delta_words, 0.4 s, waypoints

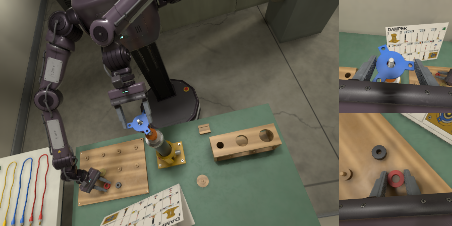R -560 1015 66, 52 82 -25, -44 0 -90, 32. L -227 560 230, 12 64 -76, -99 0 -16, 75. Base. Camera 1745, -19 89 40, 98 21 0

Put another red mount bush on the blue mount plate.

R down 1 tipaway 0 close 32 L down 2 tipaway 0 close 10 B500500500
